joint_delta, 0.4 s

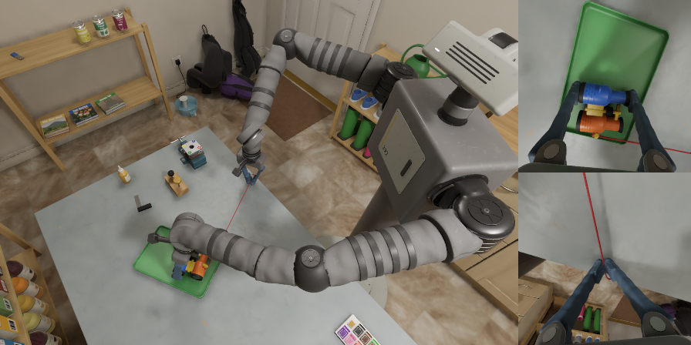R joints 99 36 -126 105 -109 69 -15, 492 -191 21, 0 -1 -100, 88 -47 0, 0. L joints 80 12 -97 44 -115 75 -6, 740 114 28, 22 -8 -97, -34 -94 0, 93. Camera 550 498 1003, -8 -59 -80, -99 10 2

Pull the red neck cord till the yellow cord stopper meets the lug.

R499500500501499499502499 L495494501488502495493497
